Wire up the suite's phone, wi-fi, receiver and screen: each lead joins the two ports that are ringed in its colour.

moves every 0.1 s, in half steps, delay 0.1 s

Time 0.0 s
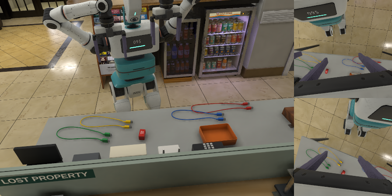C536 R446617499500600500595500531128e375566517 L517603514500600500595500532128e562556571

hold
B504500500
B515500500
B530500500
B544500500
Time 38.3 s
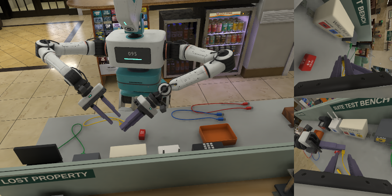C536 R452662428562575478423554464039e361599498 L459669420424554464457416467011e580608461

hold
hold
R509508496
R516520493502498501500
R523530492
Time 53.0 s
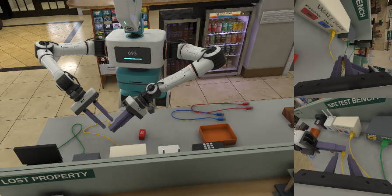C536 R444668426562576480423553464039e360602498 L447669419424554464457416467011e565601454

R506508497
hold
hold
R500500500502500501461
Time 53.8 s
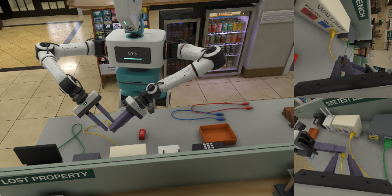C536 R446669425561576480423553465017e360602498 L447669419424554464457416467011e565601454

hold
R500500500
hold
hold
hold
L500500500500500500517
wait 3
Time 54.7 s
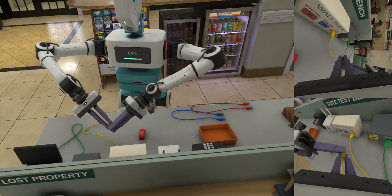C536 R446669425562576480423553465014e360602498 L447669419424554464457416467015e565601454

hold
hold
L505496503
L512490507
L528484511501500498500
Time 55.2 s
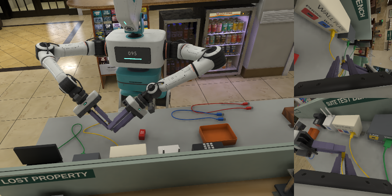C536 R446669425561576480423553465014e360602498 L447669420424554464457416467028e566601455

L548480521505498491500
R498500499 L553482524507498488500
R497500498498502503500 L541490517508498486500
R494502494497504505500 L533500512508498486500e484432528
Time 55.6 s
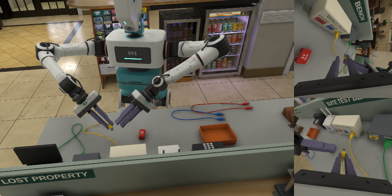C536 R445669425561577479422552465014e360602498 L458665424428561466451421463028e569586462

R495502493495504504500 L530500512508498486500e477436528
R495502493496504502500 L530500512510498487500e468430532
R494500494498504503500 L530498508508498486500e470438533
R494502494497506505500 L531498506506498485500e487460527
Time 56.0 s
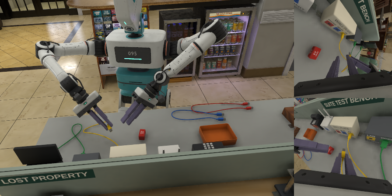C536 R444670424558578476420549466014e361600498 L464664426435569468444429457028e565573469

R493504489495508509500 L536502509510496483500e497474521
R487506483492510514500 L540506514512496479500e508488514
R482506478491514516500 L541508517514498476500e519506506
R482504478488514516500e523454499 L543508518516498477500e521512503
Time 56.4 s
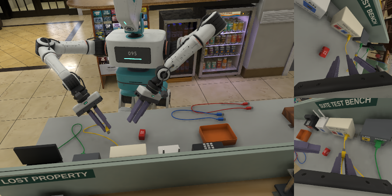C536 R442671420549581468413540470014e363595498 L473665429447580473436441451028e566571472

R481504477488514516500e524458498 L543506518516498477500e519512499
R470510467486520524500e536458489 L555506520517498470500e517518494
R457520450483530538500e559458474 L574512524521498459500e514526487
R458526441481530542500e562480460 L574510524521498459500e507526483
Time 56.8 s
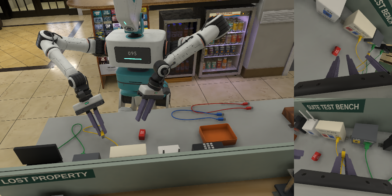C536 R436673415531584455405524478014e368588497 L483666433464591482427460444028e570573472

R467534444483526534500e549514454 L555506517517498470500e501522482
R479540456488516521500e526540459 L529504510510498483500e500514488
R490542469494508510500e508550470
R498532480e499542481
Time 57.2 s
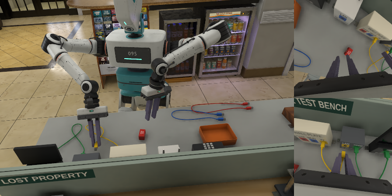C536 R430681404505583444400501492014e378589488 L493668436482598491422480440028e571578469

R499518490
R499508495
hold
hold
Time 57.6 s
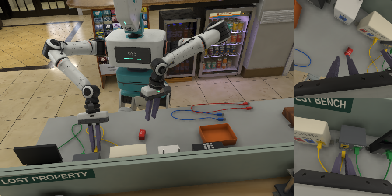C536 R430684402504583444400500493014e378595485 L493668436482598491422480440028e571578469

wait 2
R500500496
R499500490
R499502486
R500502484
